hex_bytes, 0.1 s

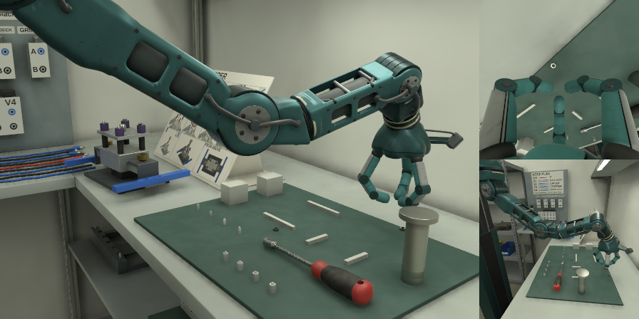R 284 296 805, -1 100 0, -59 -1 -81, 20, tips 0 -18 136, 16 9 136, -16 9 137. Base. Camera 361, 0 26 97, 100 0 0

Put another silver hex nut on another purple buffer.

8327B681880080C818DD1800800800800800800800800800800800800
